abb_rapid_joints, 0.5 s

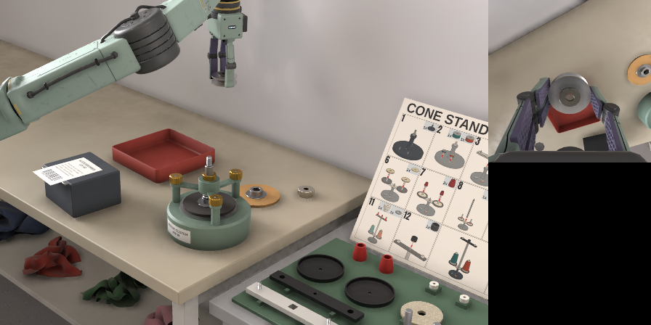R joints 45 115 -88 69 113 -100 51, 809 -79 990, -1 0 -100, -42 -91 0, 56. Torso joints 592. Base. Camera -433 -1293 1571, 67 62 -42, 69 -73 2
MoveAbsJ [45.3,114.6,-88.2,69.4,112.9,-100.4,51.4], vmax, fine, tool0;
g_MoveTo 56.1;
Set_torso [591.7];
Set_base [0.0,0.0,0.0];

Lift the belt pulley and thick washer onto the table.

MoveAbsJ [41.6,108.0,-94.9,71.0,108.6,-91.3,68.9], vmax, fine, tool0;
g_MoveTo 48.1;
Set_base [-0.1,0.0,0.0];
